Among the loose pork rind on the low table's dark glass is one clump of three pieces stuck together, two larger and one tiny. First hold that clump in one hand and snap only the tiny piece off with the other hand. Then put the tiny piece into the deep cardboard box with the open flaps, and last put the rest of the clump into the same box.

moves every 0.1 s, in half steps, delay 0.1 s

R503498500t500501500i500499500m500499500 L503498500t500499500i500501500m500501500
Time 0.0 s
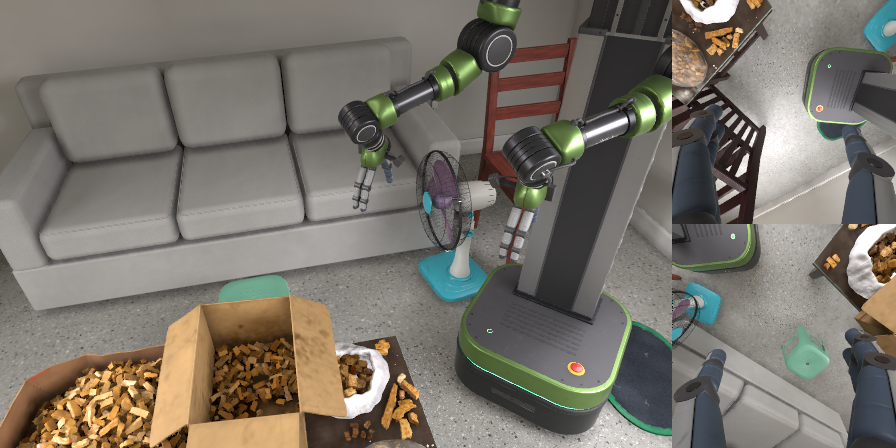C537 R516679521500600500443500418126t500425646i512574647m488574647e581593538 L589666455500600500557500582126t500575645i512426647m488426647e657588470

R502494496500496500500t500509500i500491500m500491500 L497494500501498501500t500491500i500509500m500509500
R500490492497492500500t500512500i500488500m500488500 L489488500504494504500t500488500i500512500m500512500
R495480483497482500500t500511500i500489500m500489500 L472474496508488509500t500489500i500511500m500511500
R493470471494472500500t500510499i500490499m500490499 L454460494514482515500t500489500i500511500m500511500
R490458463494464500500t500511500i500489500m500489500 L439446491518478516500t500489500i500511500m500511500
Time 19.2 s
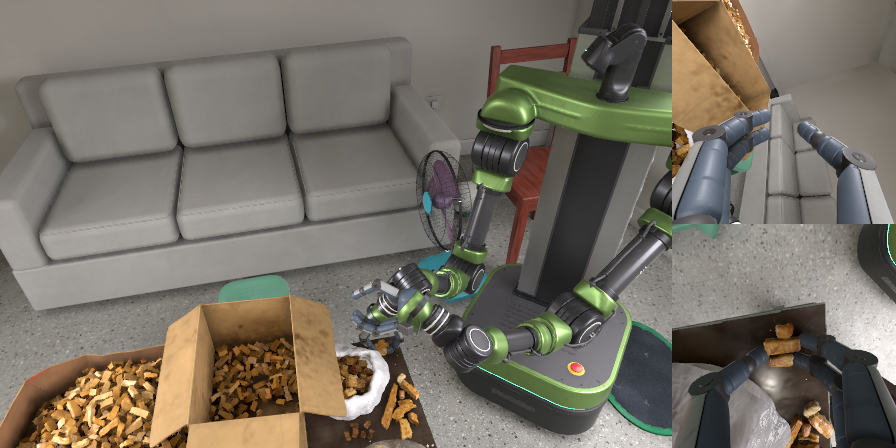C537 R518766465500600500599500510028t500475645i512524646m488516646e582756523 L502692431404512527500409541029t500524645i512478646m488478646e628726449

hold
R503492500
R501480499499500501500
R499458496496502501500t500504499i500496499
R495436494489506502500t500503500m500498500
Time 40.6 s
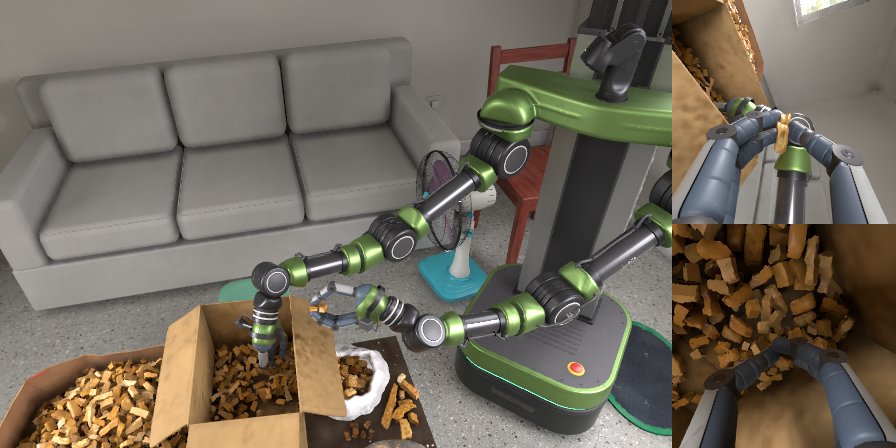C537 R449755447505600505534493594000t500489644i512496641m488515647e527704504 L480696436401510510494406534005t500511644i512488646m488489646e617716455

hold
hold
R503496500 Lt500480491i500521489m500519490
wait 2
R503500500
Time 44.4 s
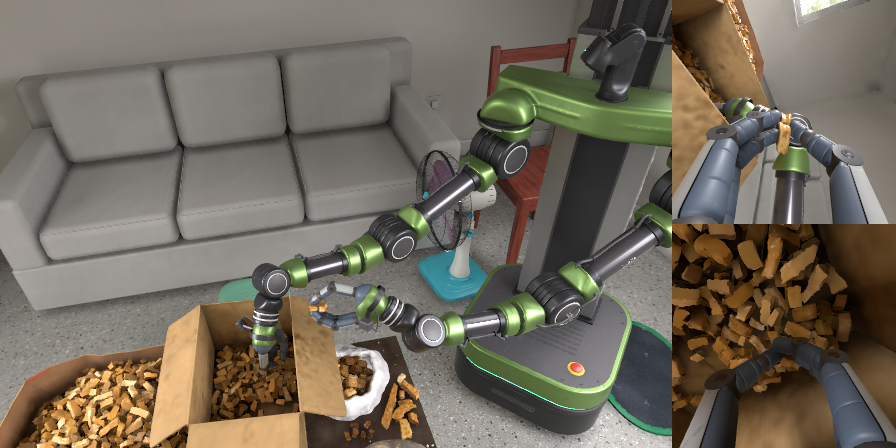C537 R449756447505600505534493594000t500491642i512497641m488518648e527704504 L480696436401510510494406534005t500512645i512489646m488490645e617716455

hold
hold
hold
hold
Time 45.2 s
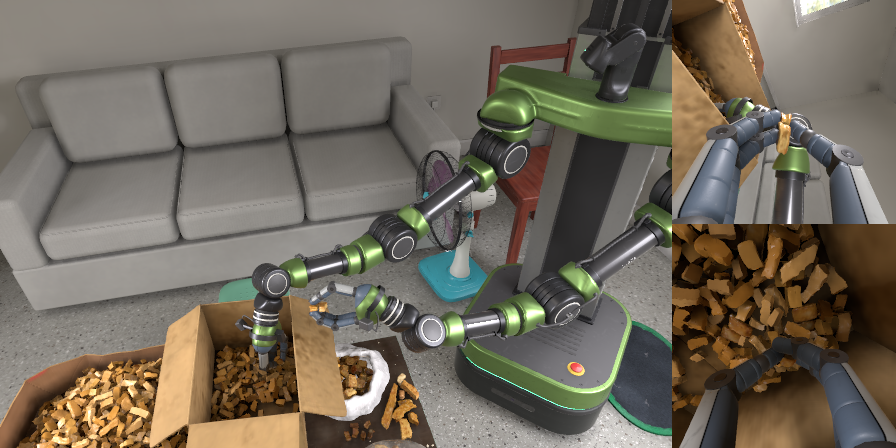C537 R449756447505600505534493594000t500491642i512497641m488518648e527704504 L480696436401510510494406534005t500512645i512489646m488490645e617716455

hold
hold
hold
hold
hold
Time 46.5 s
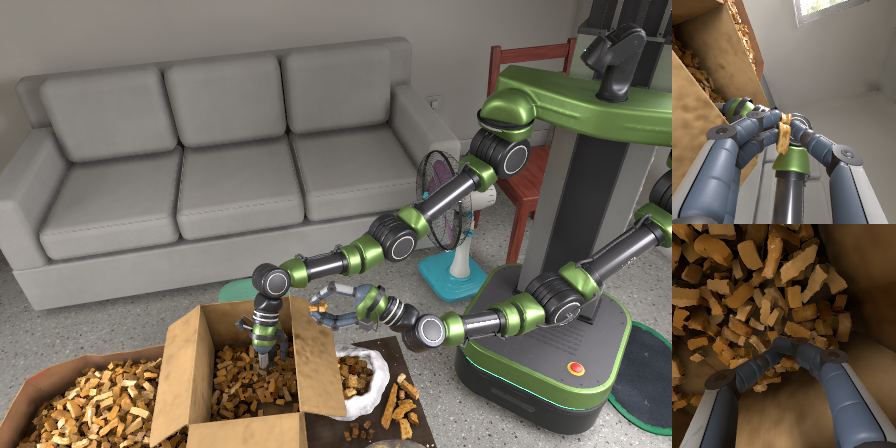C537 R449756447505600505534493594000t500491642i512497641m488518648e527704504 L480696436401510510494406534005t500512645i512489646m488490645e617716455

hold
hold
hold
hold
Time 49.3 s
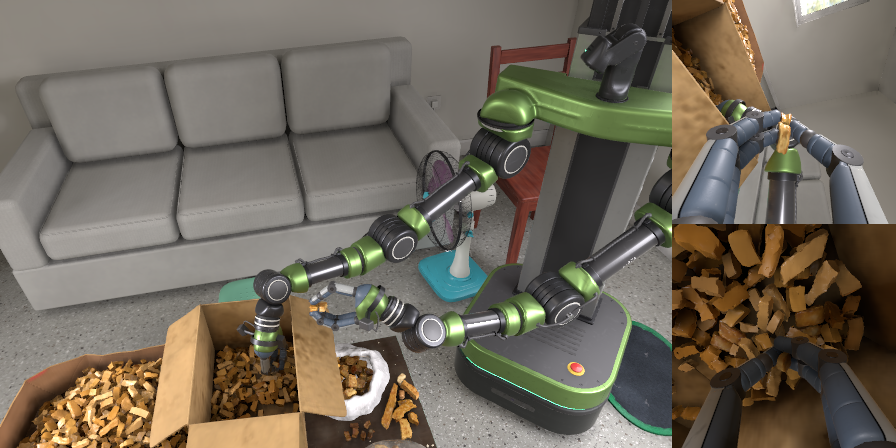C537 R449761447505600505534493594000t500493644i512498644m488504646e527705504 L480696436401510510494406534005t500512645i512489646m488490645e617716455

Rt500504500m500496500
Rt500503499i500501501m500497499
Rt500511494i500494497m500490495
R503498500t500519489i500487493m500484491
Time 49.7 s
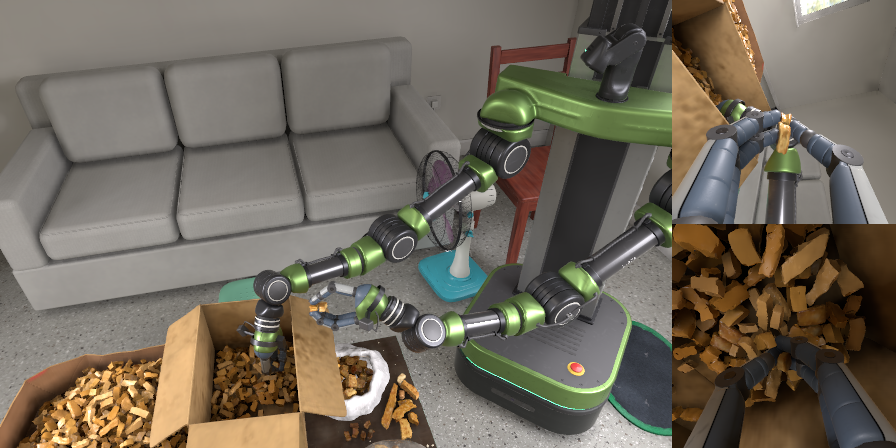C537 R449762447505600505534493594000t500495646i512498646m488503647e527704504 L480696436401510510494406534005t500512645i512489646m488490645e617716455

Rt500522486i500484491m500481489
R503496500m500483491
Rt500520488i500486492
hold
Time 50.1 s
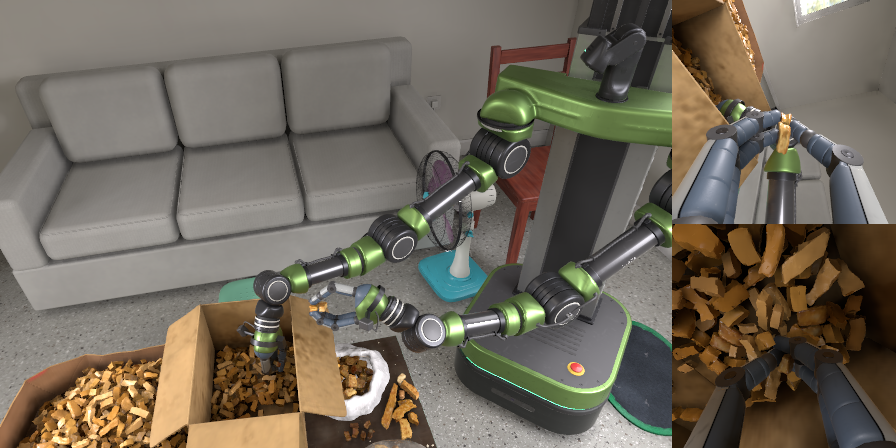C537 R449762447505600506534493594000t500498644i512497645m488501646e527704504 L480696436401510510494406534005t500512645i512489646m488490645e617716455

hold
Rm500484491
Rt500518489i500487493m500485492
Rt500508494i500498497m500495496
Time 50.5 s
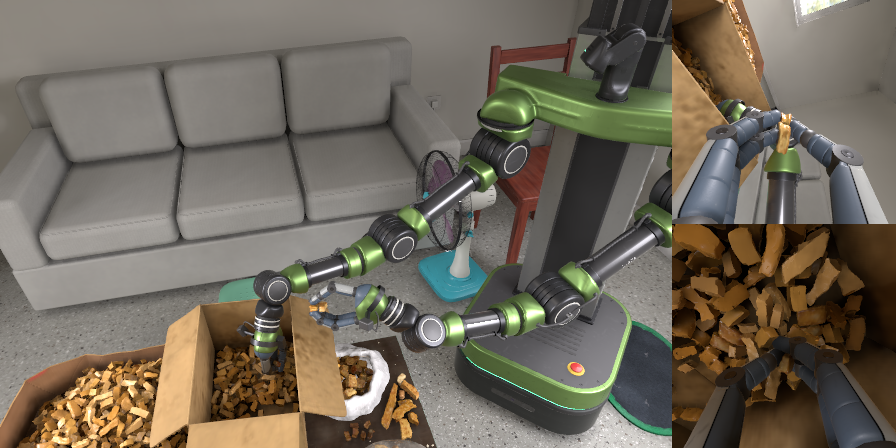C537 R449762447505600506534493594000t500498644i512497645m488501646e527704504 L480696436401510510494406534005t500512645i512489646m488490645e617716455

Rt500489500i500516501m500513500
Rt500478502i500524502m500518501
Rt500478502i500524502m500522501
Ri500526502m500523501
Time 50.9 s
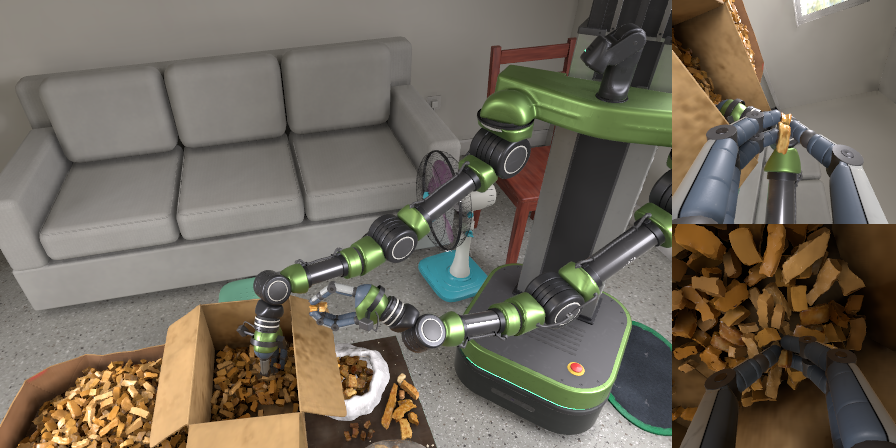C537 R449762447505600505534493594009t500485644i512510645m488512646e527704504 L480696436401510510494406534005t500512645i512489646m488490645e617716455

Rt500490501i500521501m500519500
Rt500493501i500511501m500514500
Ri500499500
R503496503i500495500
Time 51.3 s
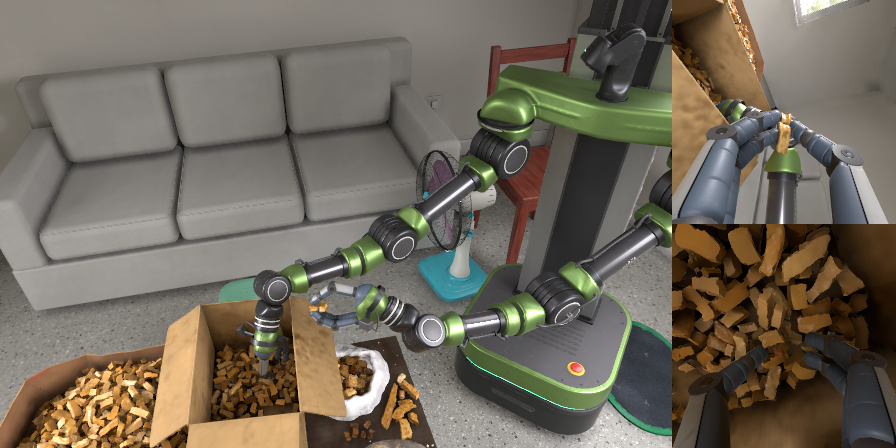C537 R449761447505600505534493594041t500473645i512531646m488530646e527704504 L480696436401510510494406534005t500512645i512489646m488490645e617716455

R503494503i500495500m500503501
R501486501i500497500m500500501
R503478500t500499500m500498501
R503470500t500501500m500497501
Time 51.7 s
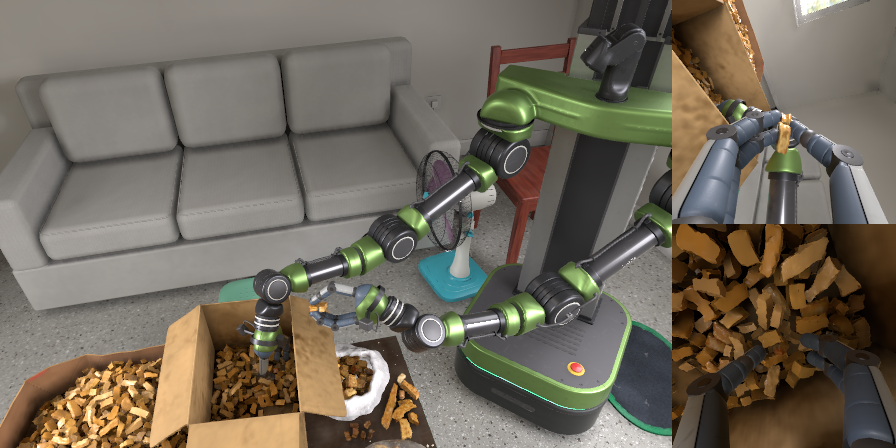C537 R449761447505600506534493594041t500471646i512526646m488533646e527705504 L480696436401510510494406534005t500512645i512489646m488490645e617716455

R504468502t500503499m500494500
Rt500503500m500494500
hold
Rt500501500
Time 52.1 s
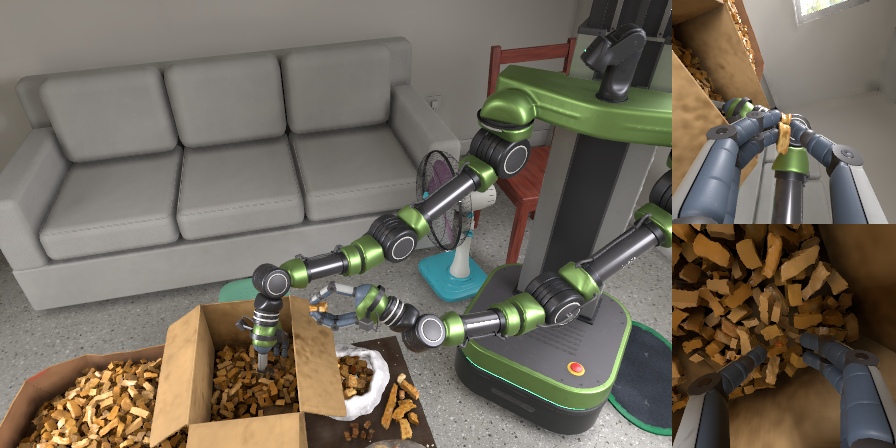C537 R449756447505600505534493594036t500473645i512525646m488527647e527704504 L480696436401510510494406534005t500512645i512489646m488490645e617716455

hold
R503496500m500499500
hold
Lt500478489i500519491m500518491
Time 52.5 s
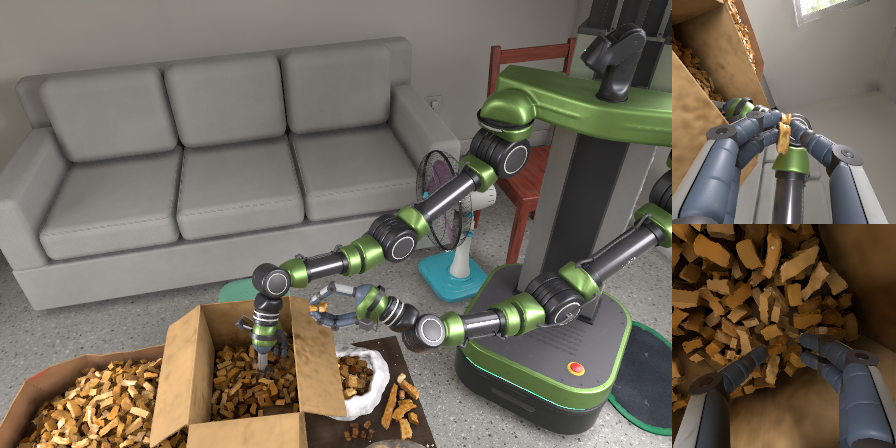C537 R449756447505600505534493594035t500474645i512525646m488525647e527704504 L480696436401510510494406534005t500512645i512489646m488490645e617716455

hold
hold
hold
hold
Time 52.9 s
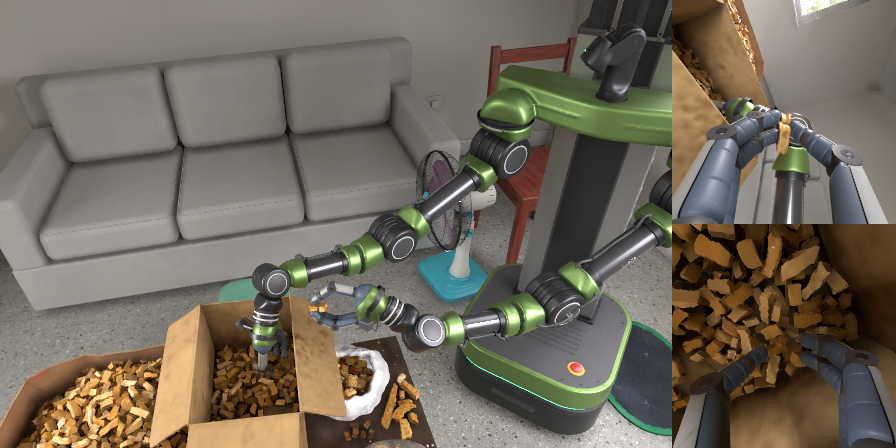C537 R449756447505600505534493594034t500474645i512525646m488525647e527704504 L480696436401510510494406534005t500512645i512489646m488490645e617716455

hold
hold
hold
hold
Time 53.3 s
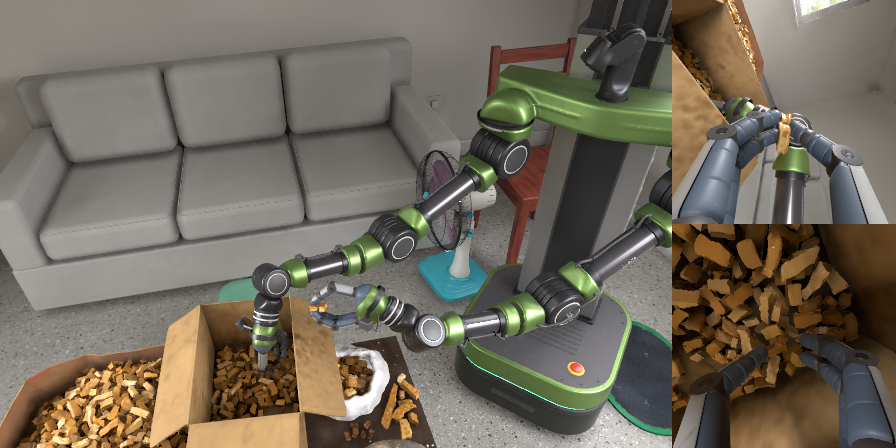C537 R449756447505600505534493594034t500474645i512525646m488525647e527704504 L480696436401510510494406534005t500512645i512489646m488490645e617716455

hold
hold
hold
hold
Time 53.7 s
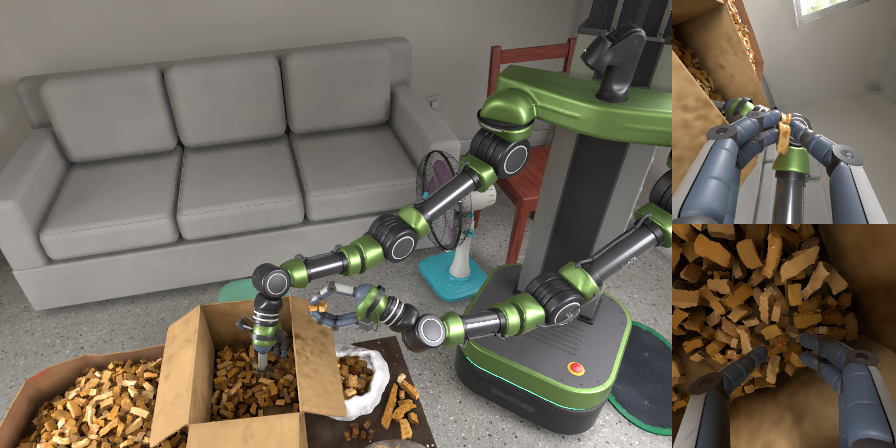C537 R449756447505600505534493594034t500474645i512525646m488525647e527704504 L480696436401510510494406534005t500512645i512489646m488490645e617716455

hold
hold
hold
hold
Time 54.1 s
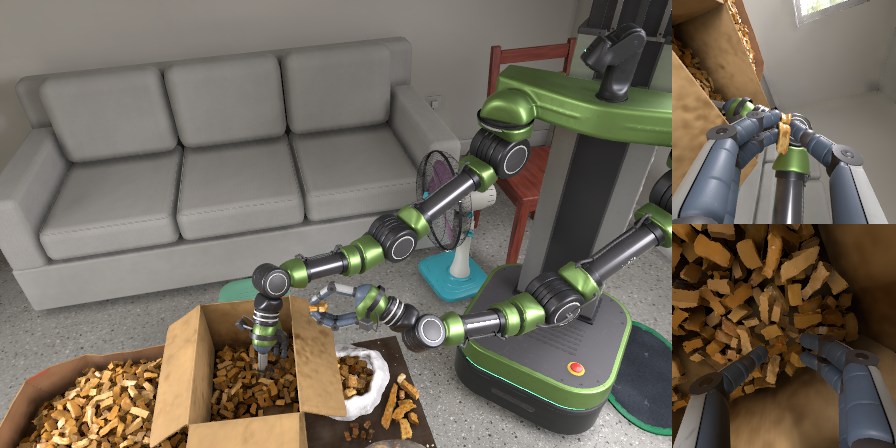C537 R449756447505600505534493594034t500474645i512525646m488525647e527704504 L480696436401510510494406534005t500512645i512489646m488490645e617716455

hold
hold
hold
hold
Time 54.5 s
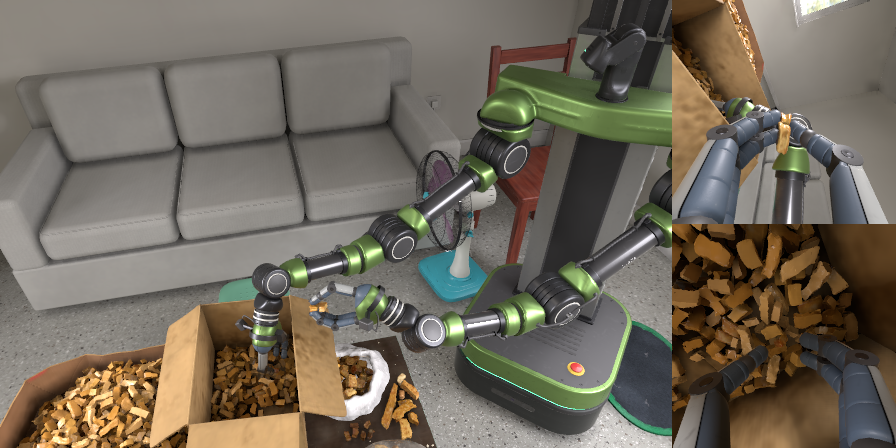C537 R449756447505600505534493594034t500474645i512525646m488525647e527704504 L480696436401510510494406534005t500512645i512489646m488490645e617716455

hold
hold
hold
hold
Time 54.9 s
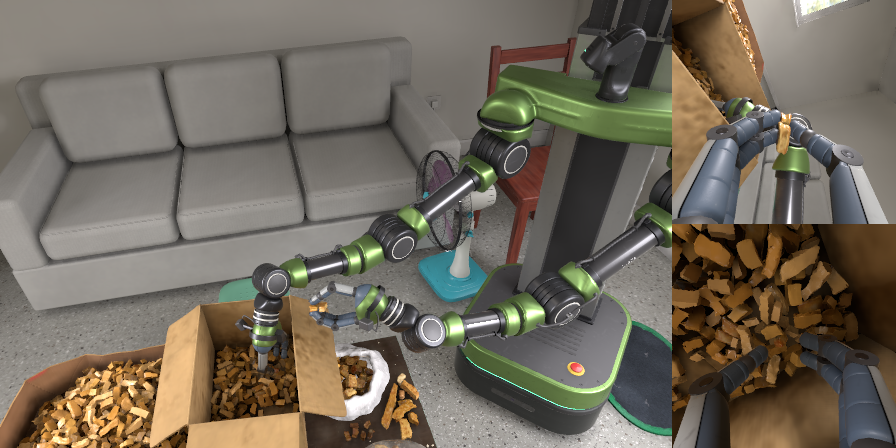C537 R449756447505600505534493594034t500474645i512525646m488525647e527704504 L480696436401510510494406534005t500512645i512489646m488490645e617716455

hold
hold
hold
R501482501
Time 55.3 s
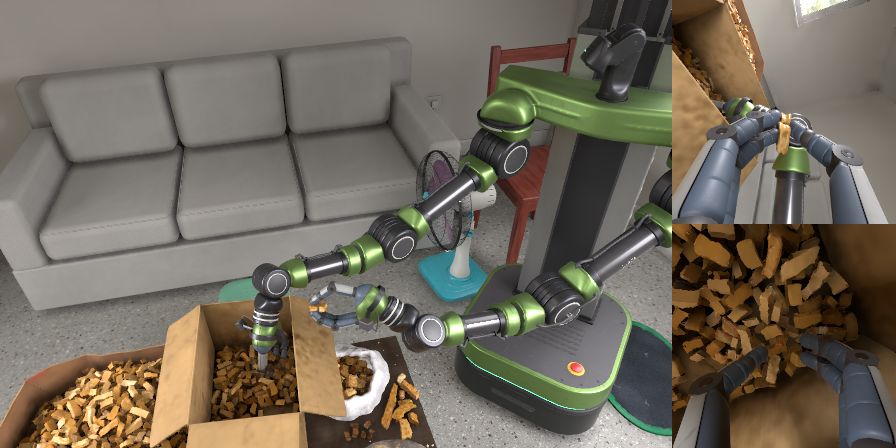C537 R449756447505600505534493594034t500474645i512525646m488525647e527704504 L480696436401510510494406534005t500512645i512489646m488490645e617716455

R501462501
R501430501
R504406502
R504386502
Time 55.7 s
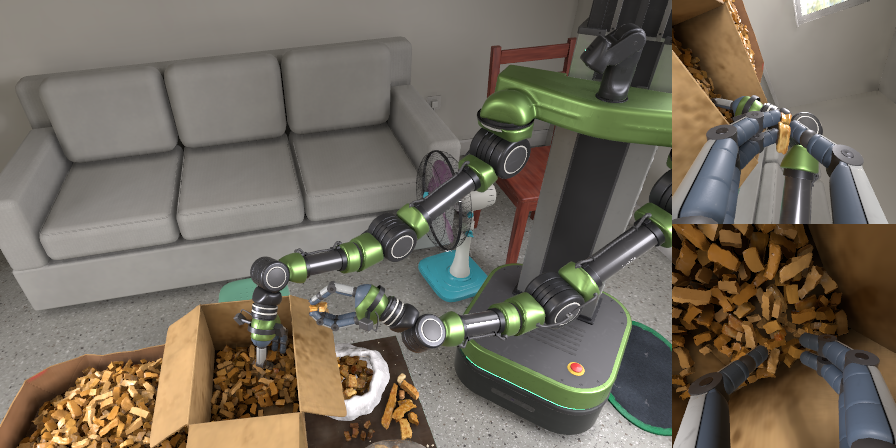C537 R449749447505600505534493594034t500474645i512525646m488525647e527703504 L480696436401510510494406534005t500512645i512489646m488490645e617716455

R503376500t500496500i500504500m500504500
R503370500t500491500i500509500m500509500
R504372502
R510378502496498501500
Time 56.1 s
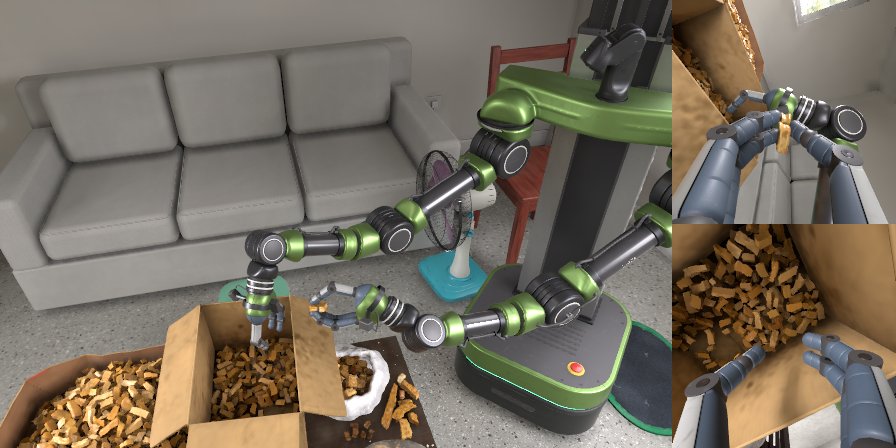C537 R449728447505600505534493594045t500469645i512530646m488530647e525697502 L480696436401510510494406534005t500512645i512489646m488490645e617716455

R515388505490494501500
R524400505483492502500
R531410507479490503500
R536416510477488505500
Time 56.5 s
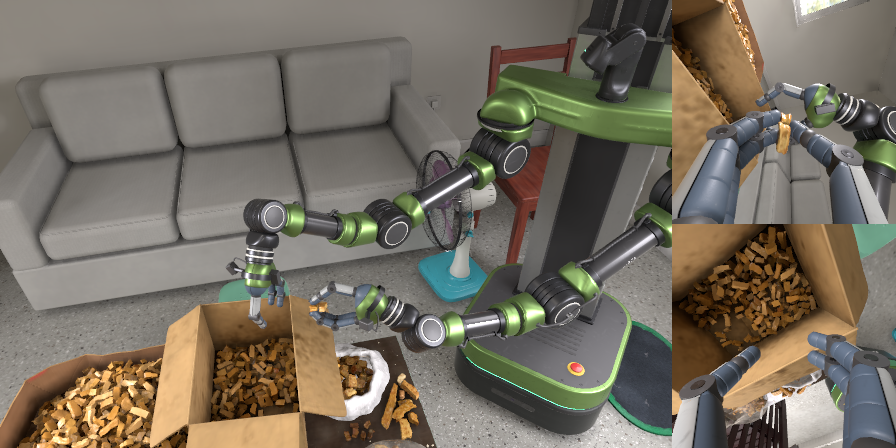C537 R451711448504600500532498595052t500465645i512534646m488534647e523691502 L480696436401510510494406534005t500512645i512489646m488490645e617716455

R541418511474488505500
R548420510474486505500
R559426502474486505500
R574436491477486505500
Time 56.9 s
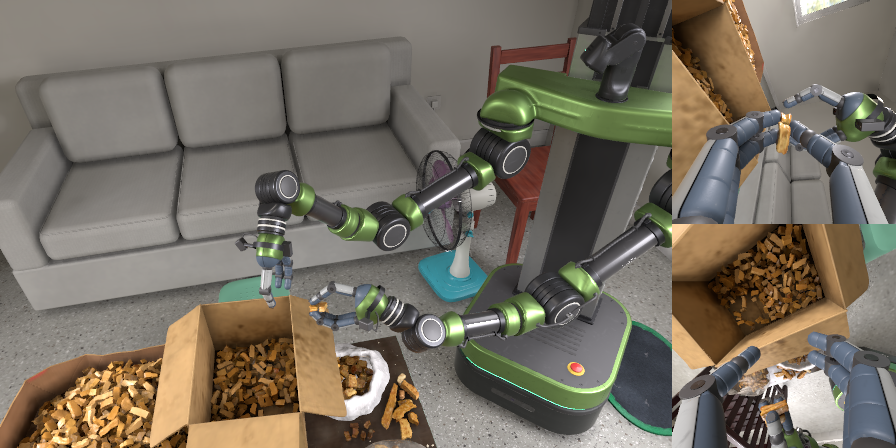C537 R458695449501599484524516596052t500465645i512534646m488534647e522695506 L480696436401510510494406534005t500512645i512489646m488490645e617716455

R587448479477488505500
R593462471479488503500
R589480466483490502500
R569504469489492500500
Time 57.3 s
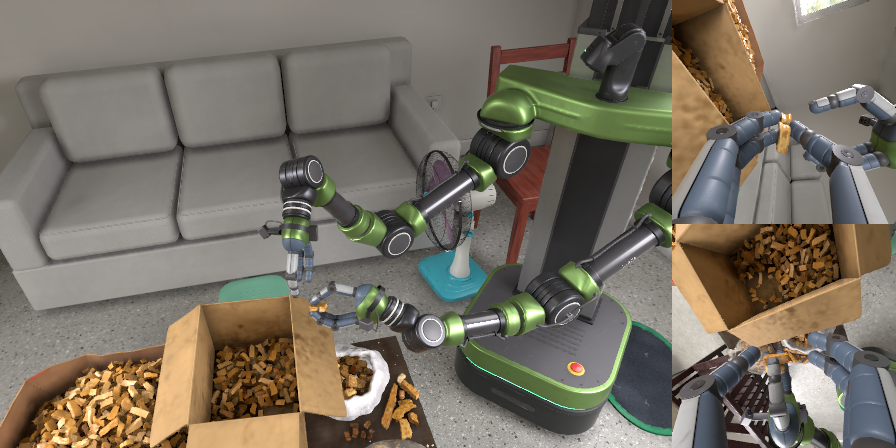C537 R473687445499596470516529594052t500465645i512534646m488534647e525702505 L480696436401510510494406534005t500512645i512489646m488490645e617716455

R546526471494494500500
R524538475
R511538482497498500500
R503530489
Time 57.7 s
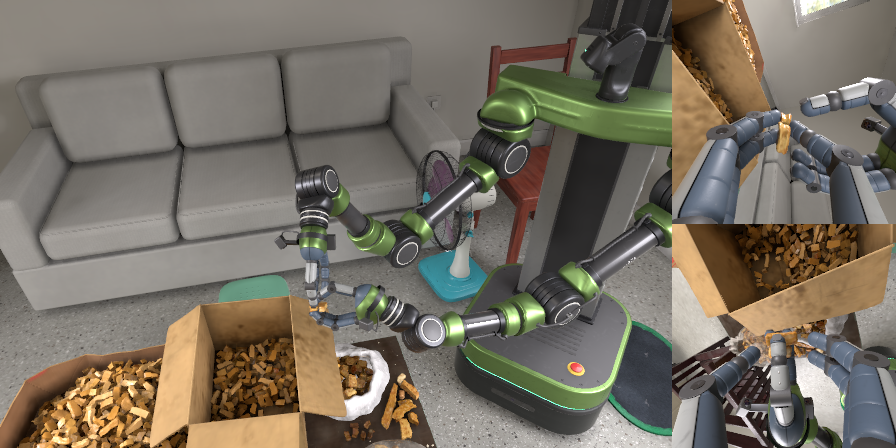C537 R480690440500594467513533594052t500465645i512534646m488534647e530709504 L480696436401510510494406534005t500512645i512489646m488490645e617716455

R502520493
hold
hold
hold
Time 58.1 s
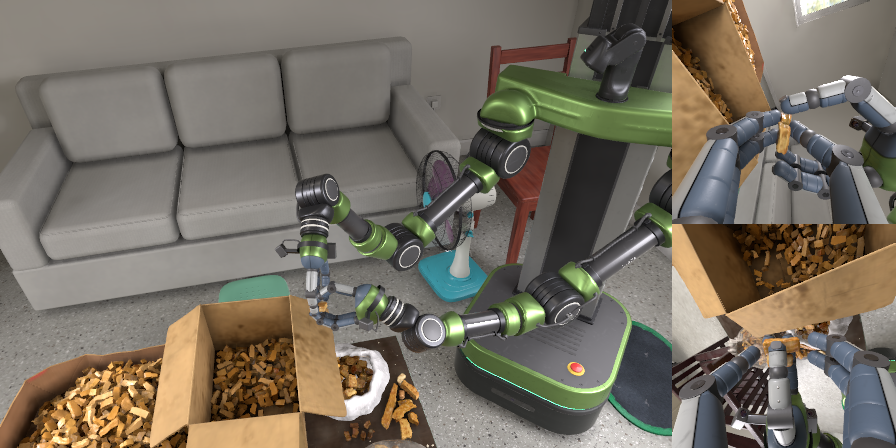C537 R480695438500594466513534593052t500465645i512534646m488534647e531712504 L480696436401510510494406534005t500512645i512489646m488490645e617716455

R503498500t500505500i500495500m500495500
hold
Rt500505500m500495500
Rt500505500i500495500m500494500
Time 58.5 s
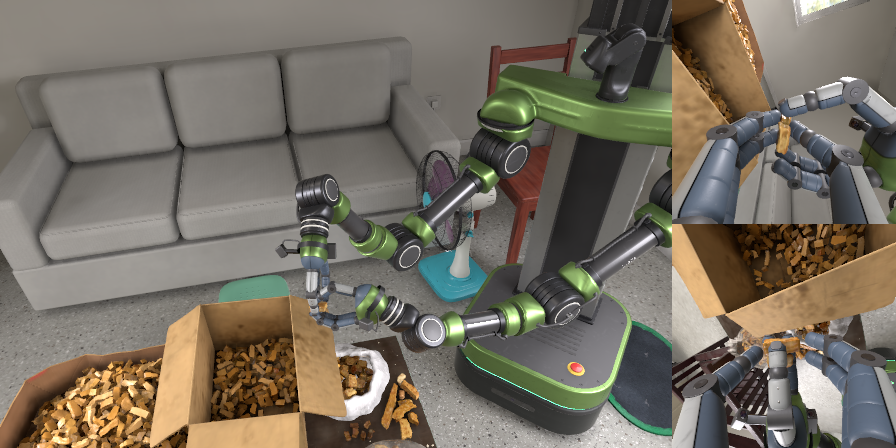C537 R480695438500594466513534593046t500468645i512531646m488531647e531712504 L480696436401510510494406534005t500512645i512489646m488490645e617716455

Rt500505500i500495500m500494500
Rt500505500m500494500
Rt500505500i500496500m500494500
Rt500499500i500496500m500494500
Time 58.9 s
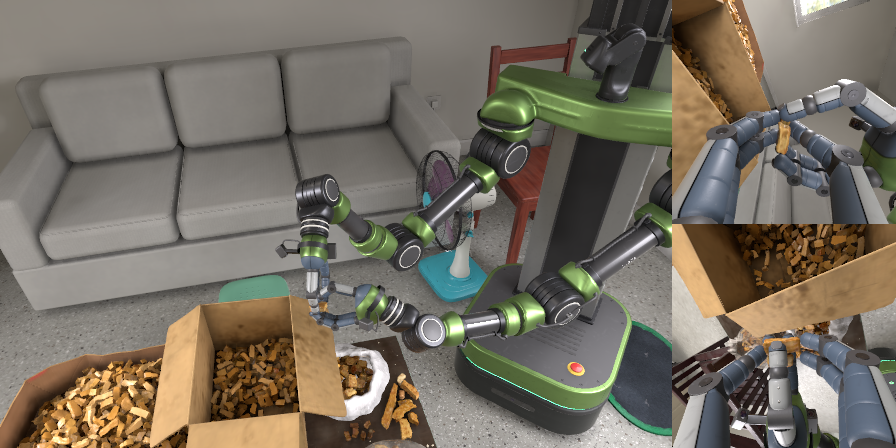C537 R480695438500594466513534593034t500473646i512526646m488524647e531712504 L480696436401510510494406534005t500512645i512489646m488490645e617716455

Rt500499500i500496500m500494500
Ri500501500m500494500
Ri500501500m500494500
Rm500494500
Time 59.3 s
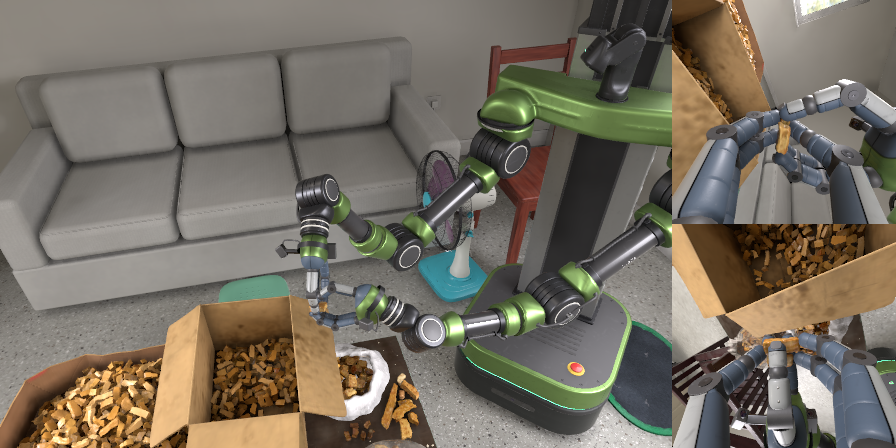C537 R480695438500594466513534593032t500472646i512524647m488518647e531712504 L480696436401510510494406534005t500512645i512489646m488490645e617716455

Rm500494500
Rt500502499i500499500m500498499
Rt500506498i500496499m500497498
Rt500508498i500495499m500495498
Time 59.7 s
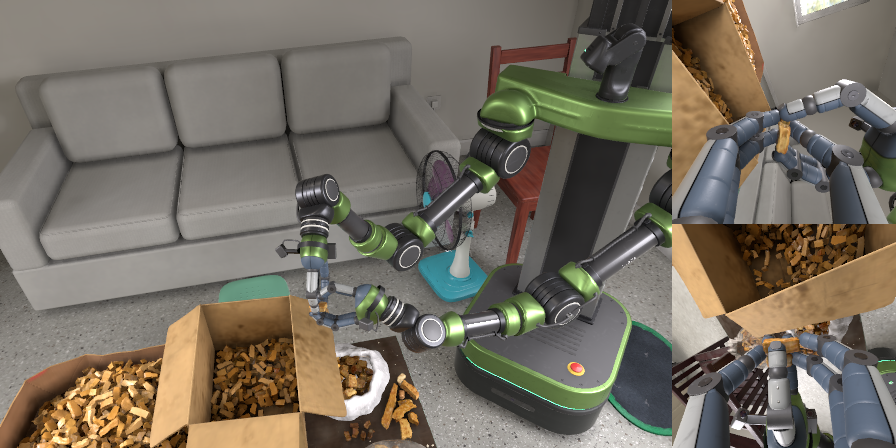C537 R480695438500594466513534593030t500473645i512525647m488514647e531712504 L480696436401510510494406534005t500512645i512489646m488490645e617716455

Rm500495498
hold
Rm500494498
hold
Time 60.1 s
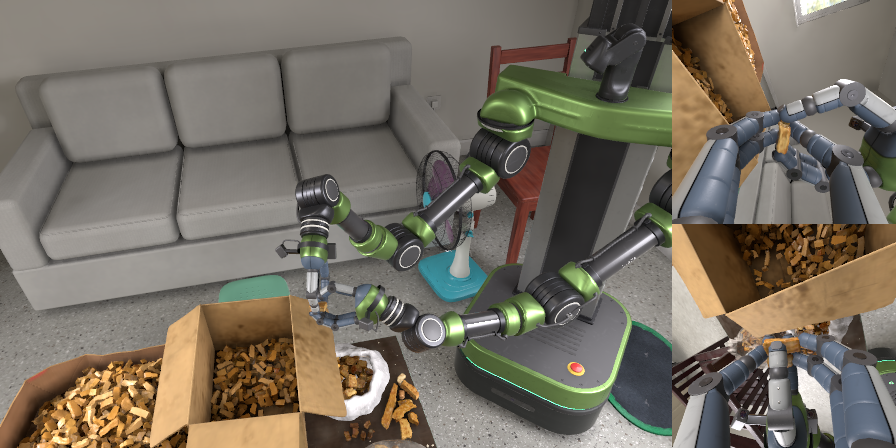C537 R480695438500594466513534593028t500474645i512524646m488514647e531712504 L480696436401510510494406534005t500512645i512489646m488490645e617716455

hold
hold
hold
hold
hold
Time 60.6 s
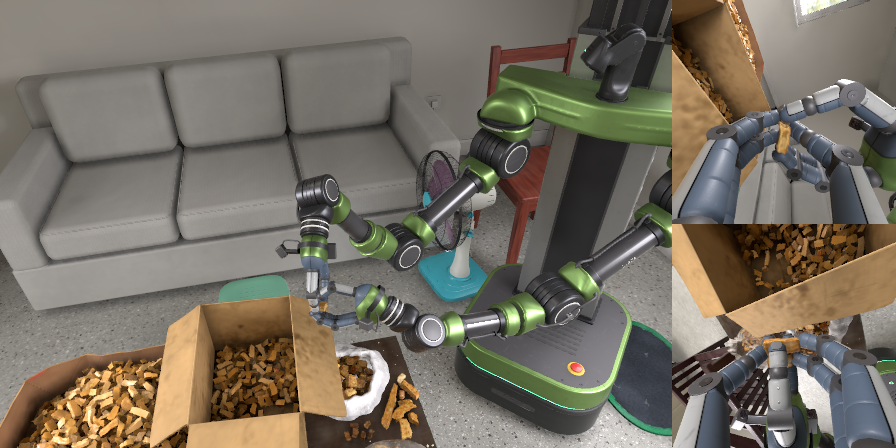C537 R480695438500594466513534593028t500474645i512524646m488514647e531712504 L480696436401510510494406534005t500512645i512489646m488490645e617716455

hold
hold
hold
hold
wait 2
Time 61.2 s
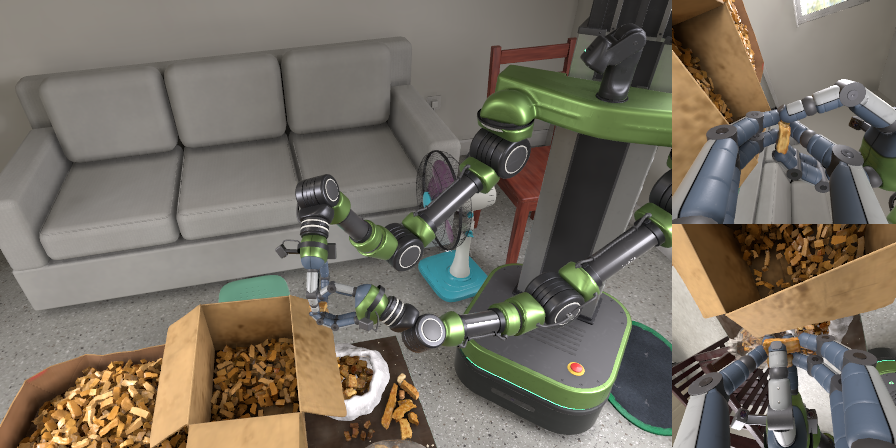C537 R480695438500594466513534593028t500474645i512524646m488514647e531712504 L480696436401510510494406534005t500512645i512489646m488490645e617716455

hold
hold
Lm500517492
hold
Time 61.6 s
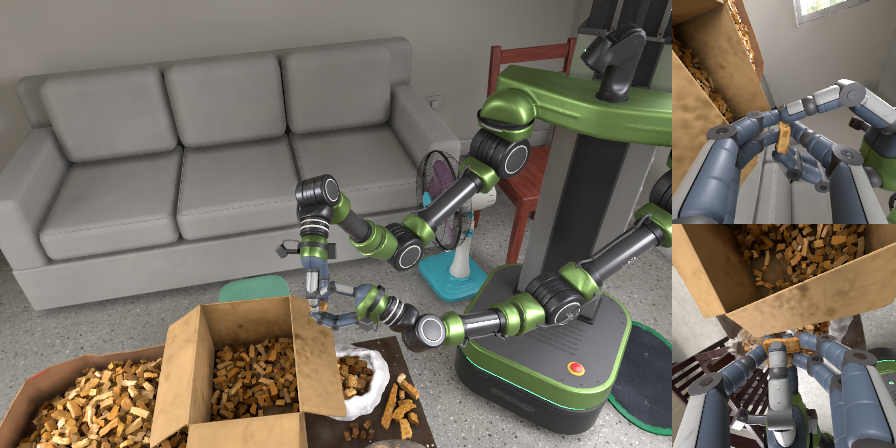C537 R480695438500594466513534593028t500474645i512524646m488514647e531712504 L480696436401510510494406534005t500512645i512489646m488490645e617716455

hold
hold
hold
hold
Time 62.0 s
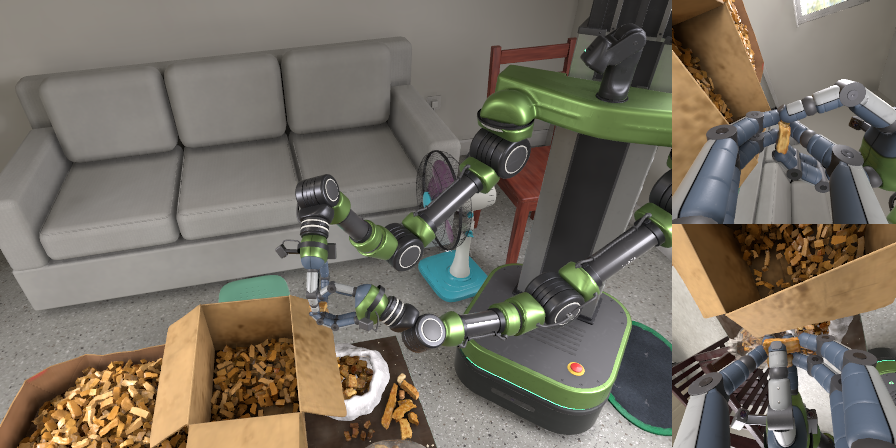C537 R480695438500594466513534593028t500474645i512524646m488514647e531712504 L480696436401510510494406534005t500512645i512489646m488490645e617716455

hold
hold
hold
hold
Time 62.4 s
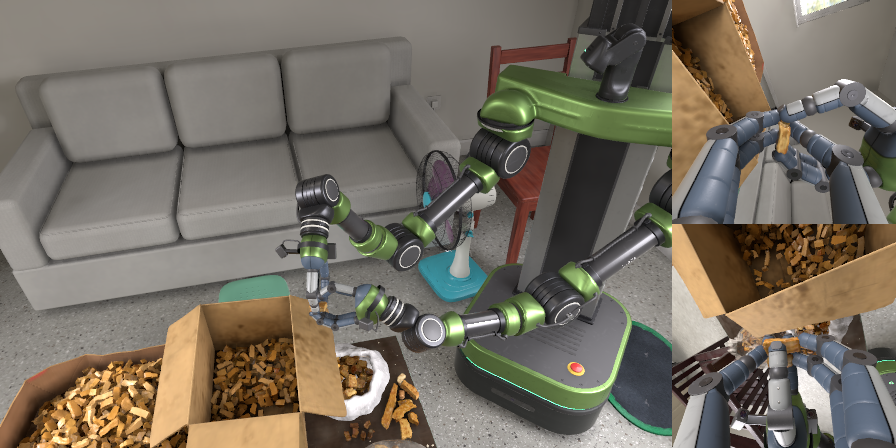C537 R480695438500594466513534593028t500474645i512524646m488514647e531712504 L480696436401510510494406534005t500512645i512489646m488490645e617716455

hold
hold
hold
hold
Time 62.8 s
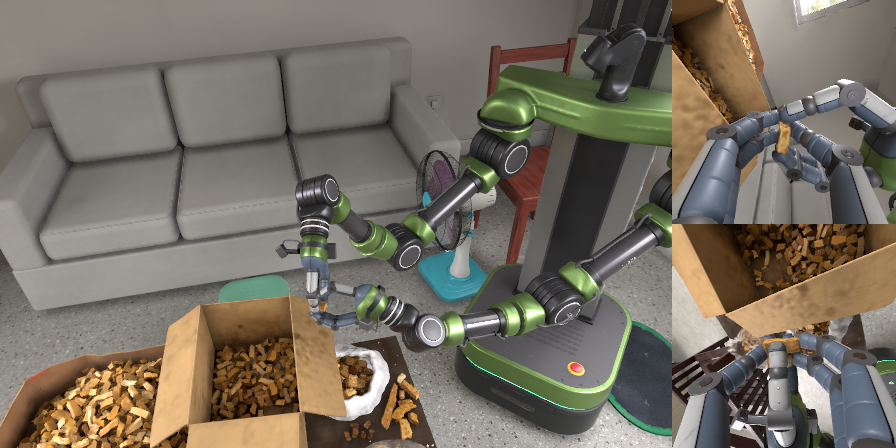C537 R480695438500594466513534593028t500474645i512524646m488514647e531712504 L480696436401510510494406534005t500512645i512489646m488490645e617716455

hold
hold
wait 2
Lt500487494i500511495m500510496
Lt500499500i500501500m500501500
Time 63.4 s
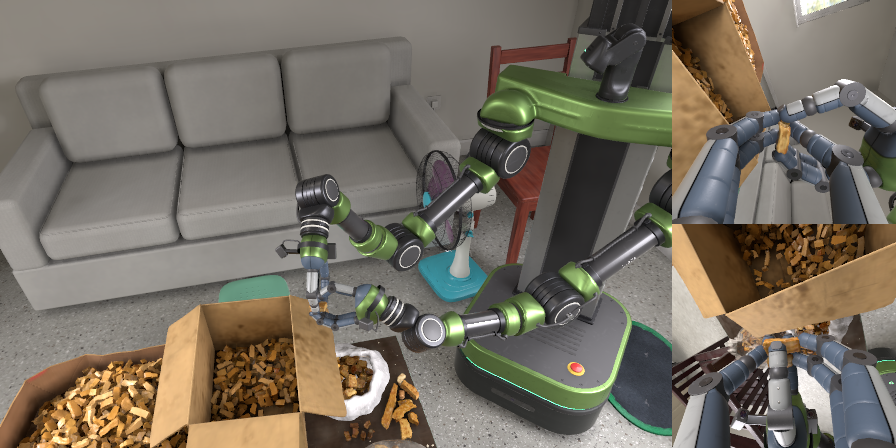C537 R480695438500594466513534593028t500474645i512524646m488514647e531712504 L480696436401510510494406534005t500512645i512489646m488490645e617716455

Lt500501500i500499500m500499500
Lt500502500i500498500m500498500
Lt500503500i500497500m500497500
Lt500507500i500493500m500492500
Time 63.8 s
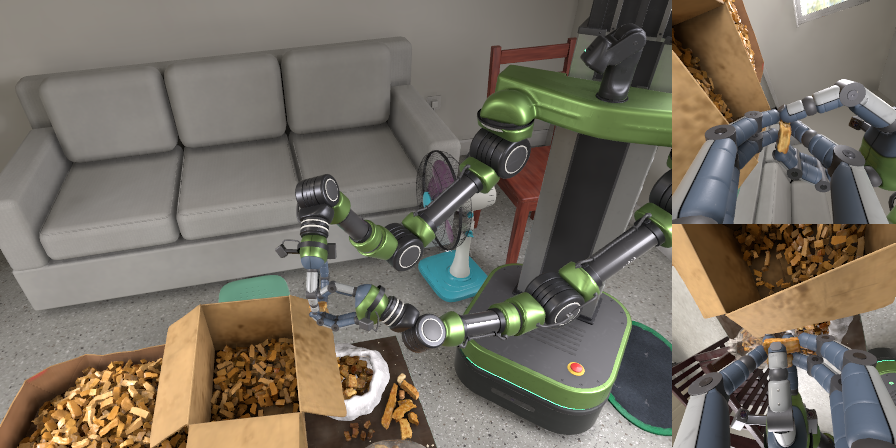C537 R480695438500594466513534593028t500474645i512523646m488514647e531712504 L480696436401510510494406534010t500514645i512487646m488488646e617716455

Lt500510500i500491500m500490500
Lt500508500
Lt500504500
hold
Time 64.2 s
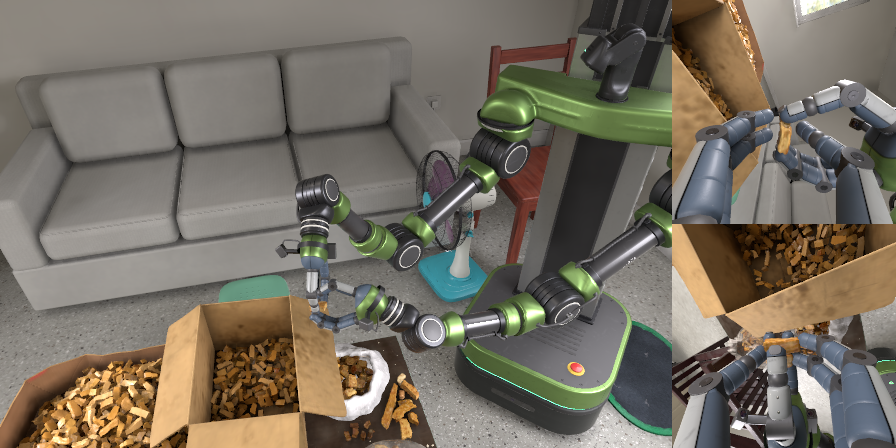C537 R480695438500594466513534593027t500474645i512523646m488514647e531712504 L480696436401510510494406534027t500523645i512479646m488479646e617716455

hold
L506498500
R501498501 L510496499
R499498501t500505499i500495498 L518496499
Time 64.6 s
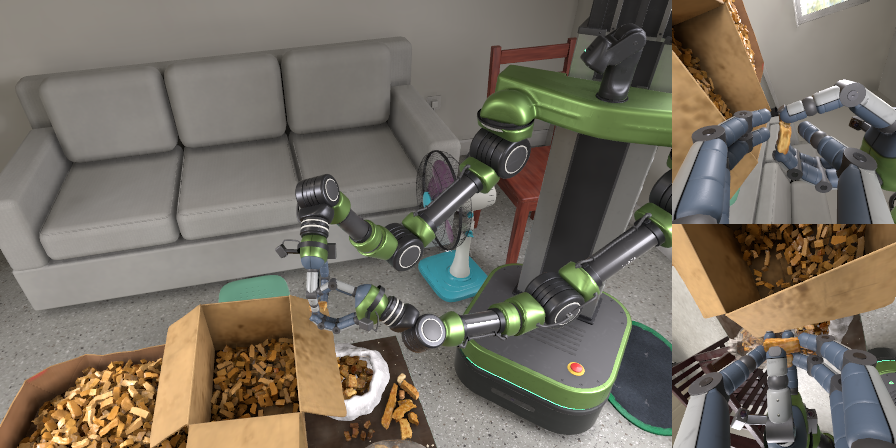C537 R480695438500594466513534593027t500474645i512523646m488514647e531712504 L480696436401510510494406534030t500524645i512477646m488478646e617716455

R490500501 L531496498
R479500503503502500500 L543496499
R464504509506504500500 L545492496
R451510512510510499500 L541494497
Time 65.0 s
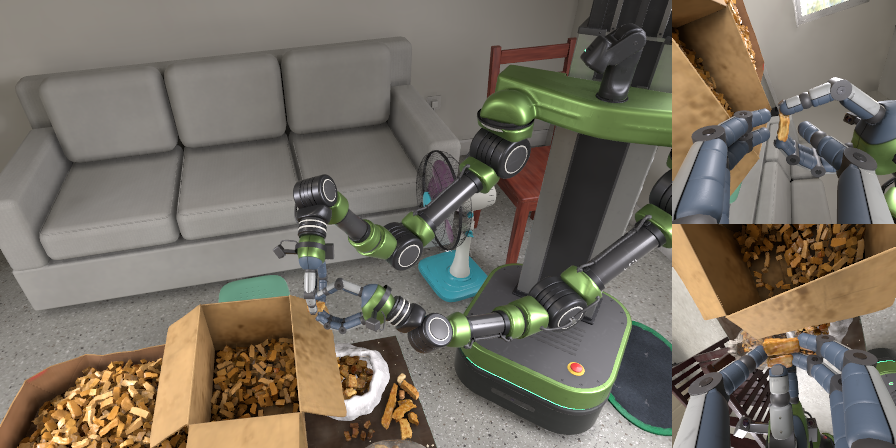C537 R478695439500594466513533593027t500474645i512523646m488514647e531711504 L484696436401510510494406534030t500524645i512477646m488477646e620720456

R441520519516516499500 L531494498
R437528523523524498500
R435532527527528497500
R434534529531530495500
